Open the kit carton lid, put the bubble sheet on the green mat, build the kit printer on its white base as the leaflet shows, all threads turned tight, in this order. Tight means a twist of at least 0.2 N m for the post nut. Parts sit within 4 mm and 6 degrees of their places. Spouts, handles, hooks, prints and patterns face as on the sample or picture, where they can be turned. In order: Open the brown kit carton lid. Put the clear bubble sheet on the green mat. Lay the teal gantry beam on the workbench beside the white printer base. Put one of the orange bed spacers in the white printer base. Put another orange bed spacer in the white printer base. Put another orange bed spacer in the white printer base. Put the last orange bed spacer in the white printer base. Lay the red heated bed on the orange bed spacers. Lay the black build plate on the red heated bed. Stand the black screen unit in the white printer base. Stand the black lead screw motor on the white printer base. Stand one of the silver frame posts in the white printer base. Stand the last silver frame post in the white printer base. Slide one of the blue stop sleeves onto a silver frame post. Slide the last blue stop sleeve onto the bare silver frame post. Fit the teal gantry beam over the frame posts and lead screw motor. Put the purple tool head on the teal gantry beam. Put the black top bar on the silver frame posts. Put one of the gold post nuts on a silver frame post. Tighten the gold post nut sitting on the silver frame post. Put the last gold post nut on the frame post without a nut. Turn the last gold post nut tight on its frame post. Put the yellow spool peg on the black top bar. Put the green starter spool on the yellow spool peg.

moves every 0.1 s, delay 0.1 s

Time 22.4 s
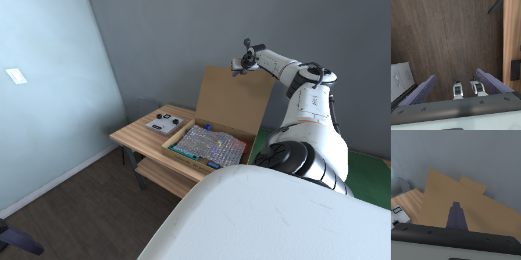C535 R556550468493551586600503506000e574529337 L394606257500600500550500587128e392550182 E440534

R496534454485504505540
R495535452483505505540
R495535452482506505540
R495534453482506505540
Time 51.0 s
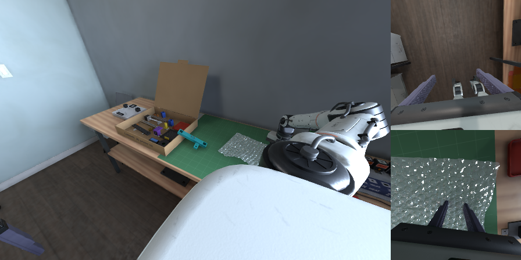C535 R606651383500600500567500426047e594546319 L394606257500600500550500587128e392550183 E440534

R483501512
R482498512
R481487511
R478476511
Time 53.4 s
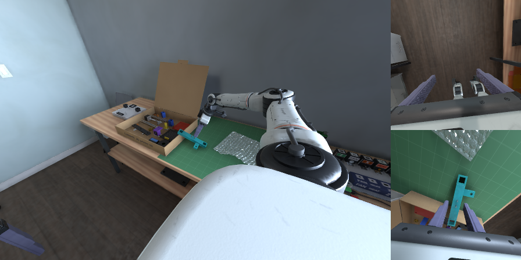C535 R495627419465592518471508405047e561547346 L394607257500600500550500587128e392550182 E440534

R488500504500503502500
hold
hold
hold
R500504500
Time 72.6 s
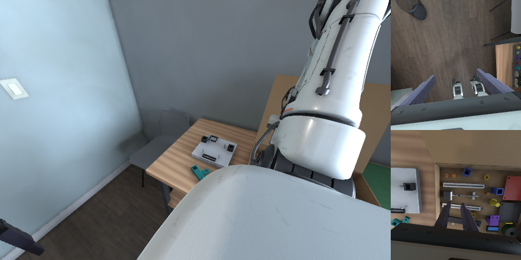C535 R589614362500600500582500443030e560490321 L394606257500600500550500587128e392550182 E440534

R481510483499498501500
R476521480498497501500
R474530478497497501500
R475536478498497502500
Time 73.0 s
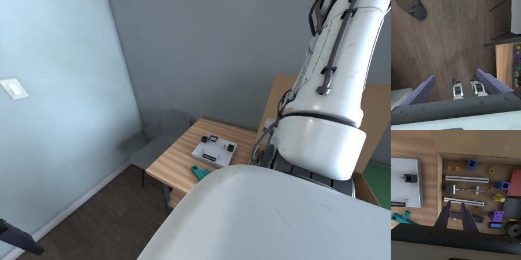C535 R581618356499600498584500445030e559489321 L394606257500600500550500587128e392550183 E440534

R476537479498496502500
R480537482498497502500
R484536486498498502500
R490528492499498501500
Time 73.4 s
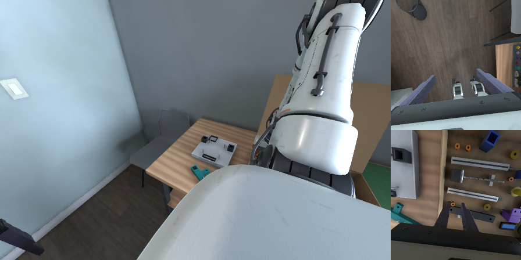C535 R571634347497600494586500449030e561497328 L394606257500600500550500587128e392550183 E440534

R496517497
R499507499500499500500
hold
hold
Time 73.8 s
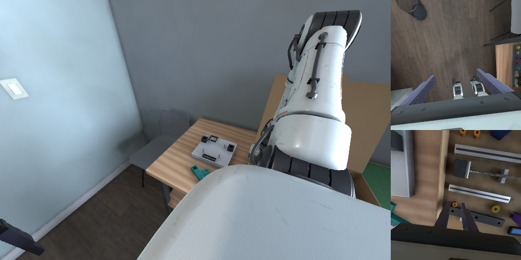C535 R568643345496600493587500451030e562503332 L394606257500600500550500587128e392550182 E440534

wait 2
R499502501
R498506502
R499510502
R500513502
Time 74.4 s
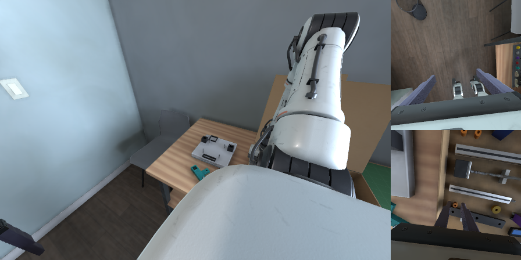C535 R568644345496600493587500451030e562504333 L394606257500600500550500587128e392550182 E440534

R500511501
R499508500
hold
R500501500
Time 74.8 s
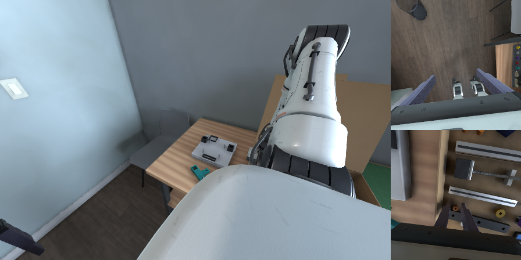C535 R567649345496600493587500451030e563508335 L394606257500600500550500587128e392550182 E440534

hold
R500500500500500500477
hold
hold
hold
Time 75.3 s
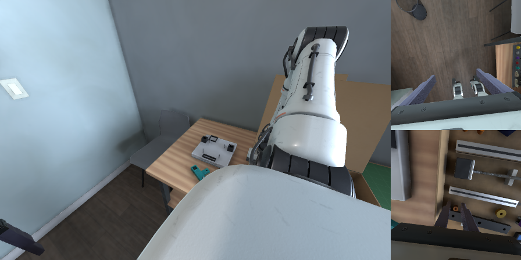C535 R567649345496600493587500451020e563508335 L394606257500600500550500587128e392550182 E440534

hold
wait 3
R500497500
R500492500
R500481500
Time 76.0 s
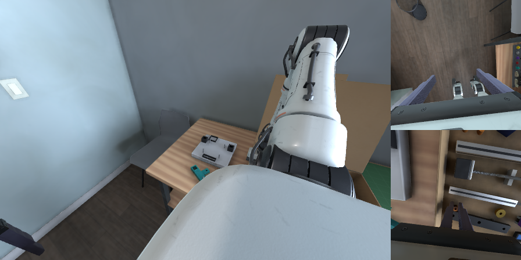C535 R567648345496600493587500451014e563508335 L394606257500600500550500587128e392550182 E440534

R500471501499498500500
R497465507500494500500
R493465514500490500500
R487470525500488500500
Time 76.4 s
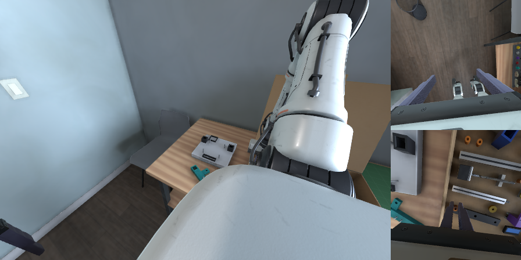C535 R566633349497600493591500459014e557496329 L394606257500600500550500587128e392550183 E440534

R483476535500486500500
R481483540500485500500
R480489542500484500500
R479493543500484501500
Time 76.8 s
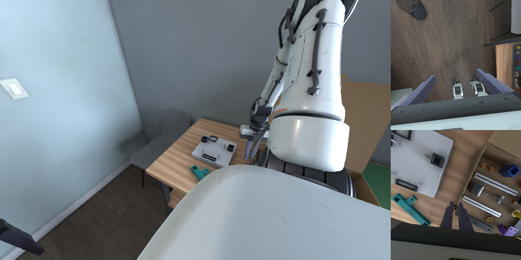C535 R558625366499600492598499481014e551494331 L394606257500600500550500587128e392550183 E440534

R479496544500484501500
R479499544500484500500
R479502543501484500500
R479505543501485500500
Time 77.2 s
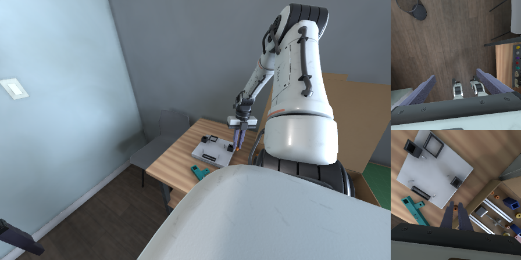C535 R550624383501600491600500503014e548500336 L394606257500600500550500587128e392550182 E440534

R480508542500486501500
R483513536500488501500
R487516529501490500500
R492514517501494500500
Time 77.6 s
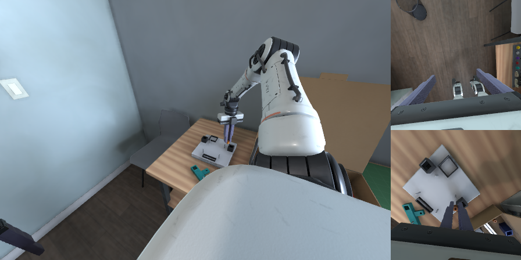C535 R542628399502600490597500523014e546514345 L394606257500600500550500587128e392550182 E440534

R497510507501497501500
hold
hold
R499500500
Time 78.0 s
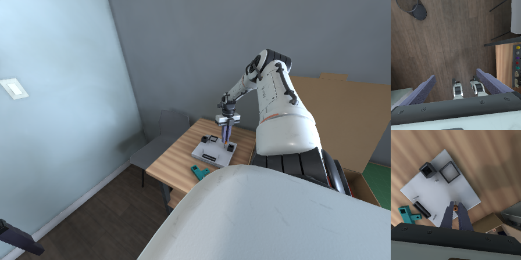C535 R540632403502600492596501528014e546521348 L394606257500600500550500587128e392550182 E440534

hold
hold
R500502501
R499504501
